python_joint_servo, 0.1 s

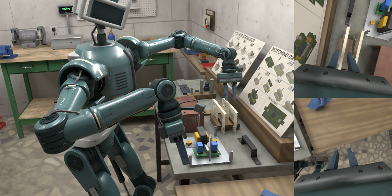R joints 79 74 -68 119 -105 92 22, 444 -354 1050, 33 -11 -94, 31 -93 21, 27. L joints 100 54 -107 85 -70 67 -41, 541 276 990, 13 -31 -94, -92 -39 0, 27. Torso joints 421. Base. Camera 576 -1027 1524, -31 87 -38, 95 32 -4
right.servo_j([1.381, 1.295, -1.184, 2.071, -1.826, 1.604, 0.379])
right.gripper.move(0.027)
left.servo_j([1.748, 0.949, -1.862, 1.486, -1.228, 1.164, -0.719])
left.gripper.move(0.027)
torso.move(0.421)
base.move(0.000, 0.000, 0.000)

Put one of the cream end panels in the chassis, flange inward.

left.servo_j([1.744, 0.945, -1.864, 1.484, -1.232, 1.159, -0.717])
